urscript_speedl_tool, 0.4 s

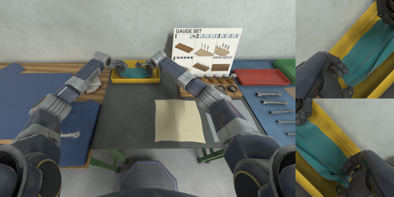R 12 543 601, 0 100 7, -24 -7 97, 30, tips 15 24 124, 21 70 125, 4 70 125, -13 70 121, -28 72 109. L -180 545 601, 0 100 7, -24 7 -97, 31, tips 15 -24 124, 21 -69 125, 4 -70 125, -13 -70 122, -28 -72 110. Base. Head 0 54. Camera 582, 0 82 58, 100 0 0

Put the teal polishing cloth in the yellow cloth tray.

speedl(in_tool([-0.003, -0.006, -0.073, 0.04, 0.01, 0.00]), a=5) # right
rq_move(174) # right
set_thumb([0.000, 0.000, 0.000]) # right
set_index([0.000, 0.000, 0.000]) # right
set_middle([0.000, 0.000, 0.000]) # right
set_ring([0.000, 0.000, 0.000]) # right
set_little([0.000, 0.000, 0.000]) # right
speedl(in_tool([-0.001, 0.006, -0.074, -0.04, 0.01, 0.00]), a=5) # left
rq_move(172) # left
set_thumb([0.000, 0.000, 0.000]) # left
set_index([0.000, 0.000, 0.000]) # left
set_middle([0.000, 0.000, 0.000]) # left
set_ring([0.000, 0.000, 0.000]) # left
set_little([0.000, 0.000, 0.000]) # left
set_base([0.000, 0.000, 0.000])
set_head([0.00, 0.00])
